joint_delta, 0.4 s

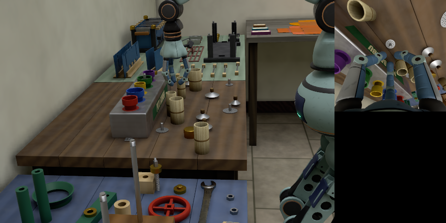R joints 5 33 101 1 39 -121, 496 -44 903, 0 0 -100, -43 90 0, 21, tips 0 -18 146, 16 9 146, -16 9 147. Torso joints 288. Base. Camera 252 1434 1352, 17 -92 -35, -98 -16 -6

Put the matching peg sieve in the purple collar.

R499554500501446499501t500500500i501500500m500500500
